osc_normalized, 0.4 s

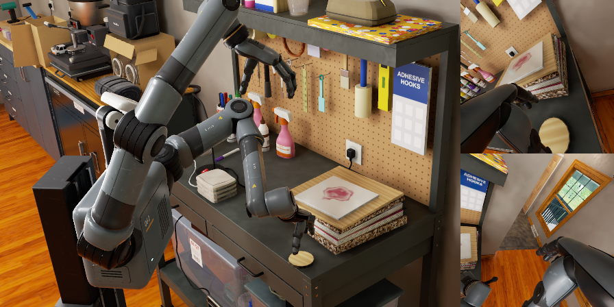R 431 81 624, 0 0 -100, 100 0 0, 96, tips 17 -13 122, 29 106 123, 6 107 125, -18 107 121. L 487 242 79, 0 1 -100, -27 -96 -1, 96, tips 16 10 123, 29 -103 125, 6 -103 124, -18 -103 121. Camera 645 -1254 1115, -21 88 -44, 98 19 -8

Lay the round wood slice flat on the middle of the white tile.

[0.000, 0.000, 0.000, 0.000, 0.000, 0.000, -1.00, 0.000, 0.000, 0.000, 0.000, 0.000, 0.000, 0.000, 0.000, 0.000, 0.000, 0.000, 0.000, -0.016, 0.009, -0.298, 0.001, 0.003, -0.014, -0.99, 0.000, 0.000, 0.000, 0.000, 0.000, 0.000, 0.000, 0.000, 0.000, 0.000, 0.000, 0.000]
